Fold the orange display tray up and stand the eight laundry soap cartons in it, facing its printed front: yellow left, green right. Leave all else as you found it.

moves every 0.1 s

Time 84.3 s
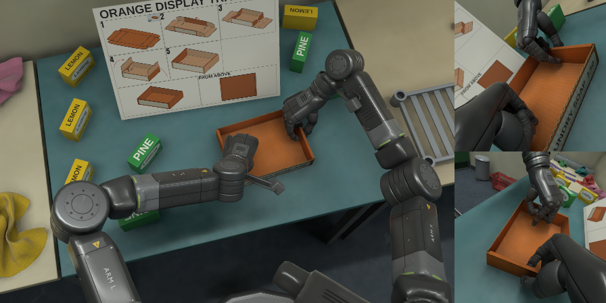C569 R546786371507595470403499474001t515534625i517554624m507545563r490544555l479541552e598749326 L514788356503599510474511404000t521457581i518454624m506457574r490460566l478461560e435714303

R506521493 L499502504501499500500i498494501
R506521494 Li498494502
hold
hold
Li498493502
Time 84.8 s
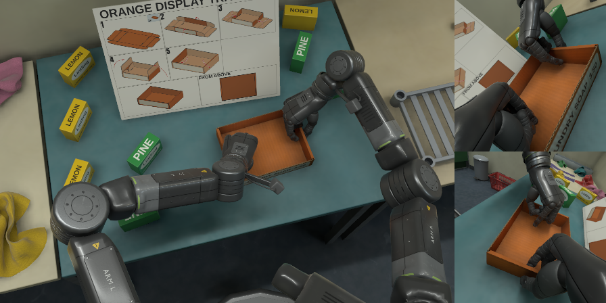C569 R546787371507595471403499475001t515533625i517554624m507545563r490543555l479541552e598749326 L514788357504599511475512404000t521456581i517453624m506457574r490460566l478461560e436715303

hold
hold
Li498492502
hold
hold
Li498492502
hold
hold
Li498491502
hold
hold
Li498490502
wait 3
Li497490503
Li497489503
Li498490502
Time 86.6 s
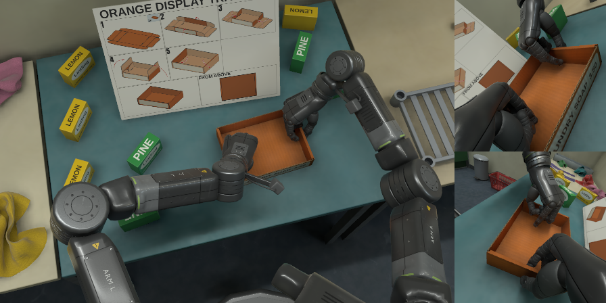C569 R546787371507595471403499475001t515534625i517554624m507545563r490543555l479541552e598749326 L514788357504599511475512404000t521456581i517452625m506457574r490460566l478461560e436715303

Li498492502
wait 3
Li498495501
hold
Li499496501
hold
Li499496501
Li499497501
hold
Li499498501
hold
Li499499500
hold
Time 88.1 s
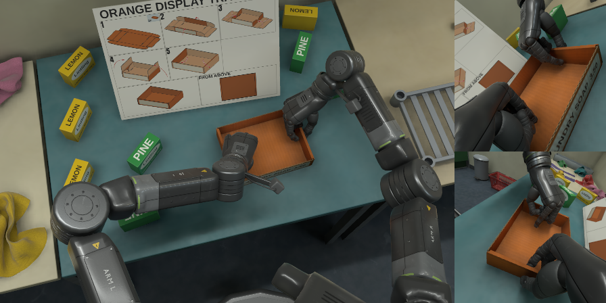C569 R546787371507595471403499475001t515534625i517554624m507545563r490543555l479541552e598749326 L514788357504599511475512404000t521456581i517451625m506457574r490460566l478461560e436715303

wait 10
R506518494t501508498i500501500
R506515494t500500499i499509501m499499505r500498505l500500502
R506513494t500487500i498520502r500498508l500499503
R506510494t500480500i499523502m500499509r500498507l501498507
